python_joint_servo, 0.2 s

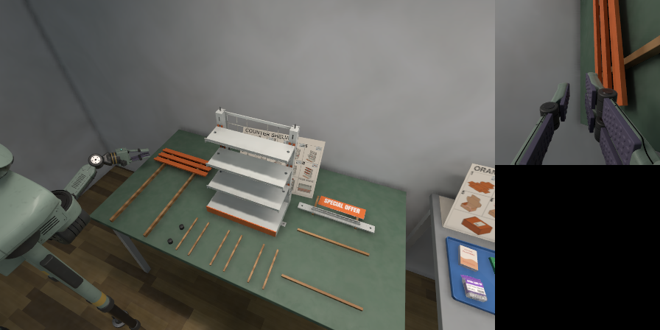R joints -97 54 81 105 71 45 134, 772 186 854, 80 -57 -21, -26 0 -97, 19. Torso joints 618. Base. Camera 58 -803 1796, 64 31 -70, 42 -91 -2
arm.servo_j([-1.695, 0.938, 1.418, 1.829, 1.232, 0.781, 2.332])
arm.gripper.move(0.019)
torso.move(0.618)
base.move(0.000, 0.000, 0.000)

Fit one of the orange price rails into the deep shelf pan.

arm.servo_j([-1.697, 0.939, 1.421, 1.832, 1.237, 0.778, 2.327])
